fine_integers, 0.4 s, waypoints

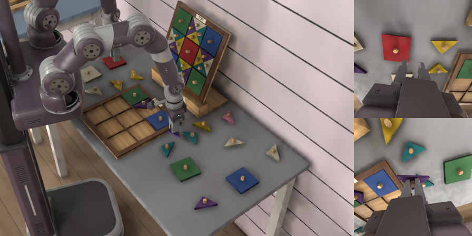R 459 -206 79, 1 -1 -100, 6 -100 1, 13. L 350 320 79, 0 -2 -100, 17 -99 2, 32. Base. Camera 29 -1441 1389, 24 68 -69, 95 -33 1
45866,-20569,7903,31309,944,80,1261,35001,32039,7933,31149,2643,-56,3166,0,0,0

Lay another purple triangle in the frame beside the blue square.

40146,-13795,7859,30724,6259,28,0,33466,44624,7746,31268,1822,-48,3166,-1,1,2
